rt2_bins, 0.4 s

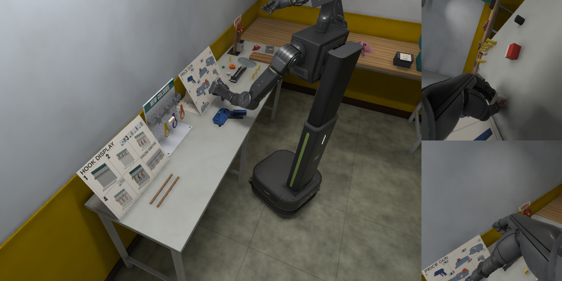R 432 -8 554, 28 79 -54, 93 -37 -7, 81, tips 13 -10 103, 18 89 104, 3 90 105, -11 90 102, -24 88 86. L 513 240 24, 43 -17 -89, -2 98 -20, 5, tips 13 -32 103, 20 -49 105, 7 -49 105, -8 -34 52, -18 -33 47. Base. Camera -675 1319 1154, 55 -45 -70, -63 -77 0

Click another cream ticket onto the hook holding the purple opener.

0 128 128 128 128 128 128 0 128 128 128 128 128 128 128 128 128 128 128 128 128 128 128 128 128 152 128 128 128 255 127 138 134 129 123 131 128 123 131 128 128 126 128 128 126 128 128 128
